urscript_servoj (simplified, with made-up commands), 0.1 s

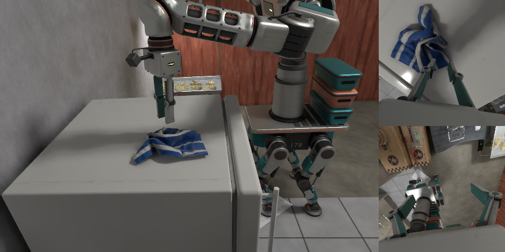R joints 136 52 -100 108 -106 132 -171, 467 -300 1048, -15 0 -99, 0 -100 0, 144. L joints 93 71 -65 71 125 -128 -101, 571 680 917, 4 4 -100, 60 -80 0, 36. Torso joints 192. Camera 442 1355 1238, 8 -88 -47, -100 -6 -7
right: servoj([2.3652, 0.9102, -1.7445, 1.8866, -1.8501, 2.3036, -2.9767])
right: rq_move(0)
left: servoj([1.6280, 1.2476, -1.1353, 1.2323, 2.1901, -2.2385, -1.7549])
left: rq_move(192)
set_torso([0.192])

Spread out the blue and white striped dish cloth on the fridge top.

right: servoj([2.3652, 0.9110, -1.7444, 1.8877, -1.8497, 2.3037, -2.9762])
left: servoj([1.5940, 1.2064, -1.1421, 1.1911, 2.2021, -2.2271, -1.7821])
